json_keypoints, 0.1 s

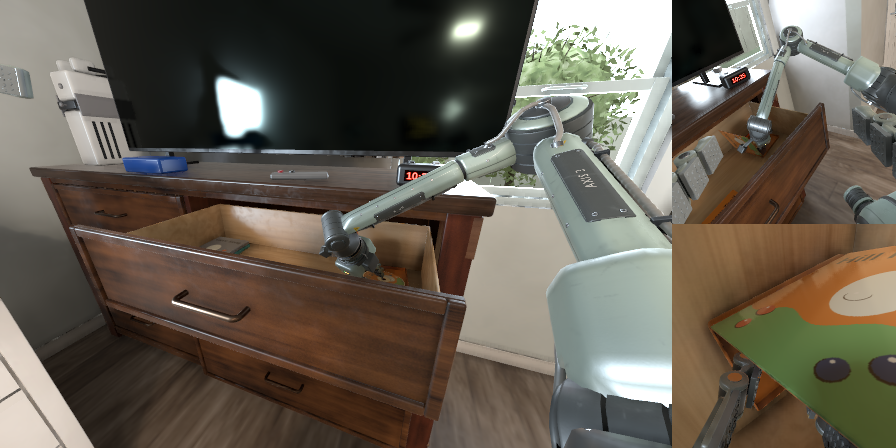R 491 -442 44, 13 -63 -76, 16 -75 65, 30. L 434 46 435, -26 -95 -20, -96 27 -3, 116. Camera 143 -55 388, 75 -56 -35, -60 -80 0
{"right": {"points": [475.2, -365.8, 136.1, 487.2, -422.9, 28.3, 495.2, -460.2, 60.5]}, "left": {"points": [465.2, 159.2, 458.9, 368.8, 64.0, 433.1, 499.8, 27.6, 436.5]}}

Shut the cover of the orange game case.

{"right": {"points": [473.3, -358.6, 135.4, 485.4, -415.2, 27.4, 493.4, -452.7, 59.4]}, "left": {"points": [465.1, 159.5, 458.9, 368.8, 64.2, 433.2, 499.8, 27.9, 436.6]}}
